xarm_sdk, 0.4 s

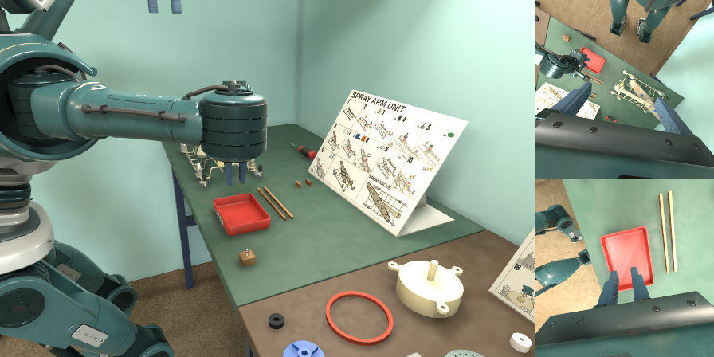R 398 -220 114, 5 12 -99, 96 -30 1, 22. L 351 -27 493, 0 2 -100, -1 100 2, 110. Base. Camera -30 -855 466, 58 70 -42, 77 -64 0
right.set_servo_cartesian([397.8, -220.3, 113.5, 179.3, -7.6, 72.9])
right.set_gripper_position(172)
left.set_servo_cartesian([351.0, -26.6, 492.8, 179.1, -0.3, -179.2])
left.set_gripper_position(850)
base.move(0.0, 0.0, 0.0)

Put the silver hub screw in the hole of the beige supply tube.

right.set_servo_cartesian([351.9, -309.3, 86.9, 179.4, -2.9, 72.9])
left.set_servo_cartesian([351.0, -26.7, 492.9, 179.0, -0.2, -179.2])
base.move(0.1, 0.0, 0.0)
